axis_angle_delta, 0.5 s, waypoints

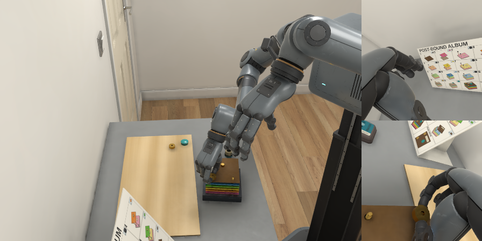R 452 -234 936, -2 2 -100, 97 24 -1, 9, tips 16 28 108, 25 62 109, 6 44 67, -13 41 60. L 603 58 1367, 0 0 -100, -100 0 0, 96, tips 17 13 122, 29 -106 123, 6 -107 125, -18 -107 121. Base. Camera 1103 477 1858, -49 -66 -58, -79 61 -3

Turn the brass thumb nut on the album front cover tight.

right position: -0.4 0.0 0.2; rotation: -0.02 0.00 -1.00 66.1; gripper: 0.0; thumb: 0.2 0.8 -0.3; index: -0.1 -1.0 -0.4; middle: 0.0 0.1 -0.3; ring: 0.0 0.1 -0.3
left position: 0.0 0.2 0.0; rotation: -0.77 -0.59 0.26 0.1
base: 0.0 0.0 0.0
